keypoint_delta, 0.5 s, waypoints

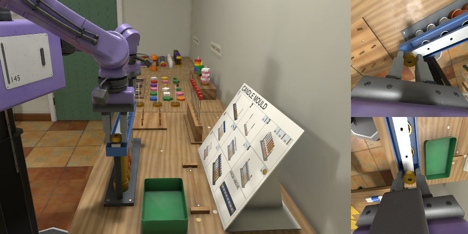R -142 301 649, 0 100 1, 100 0 10, 28. L -168 303 1011, 0 100 0, -55 0 -84, 28. Base. Camera 498, 1 35 94, 100 -2 0

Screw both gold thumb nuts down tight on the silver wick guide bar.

R503500499525500535473501462 L503500500488500547510500452 B500500500
